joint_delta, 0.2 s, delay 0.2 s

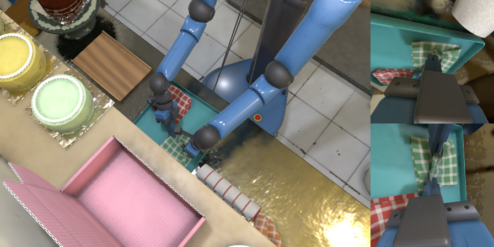R joints -12 16 67 32 -59 -105, 594 -5 856, 33 53 -78, 87 14 46, 3. L joints -7 21 67 16 -75 103, 601 89 859, 19 -29 -94, 98 16 15, 2. Torso joints 776. Base. Camera 794 347 2078, -20 -26 -94, -69 73 -5

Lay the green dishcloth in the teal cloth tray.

R500500497500502498497 L500504493498496502514 B500500500
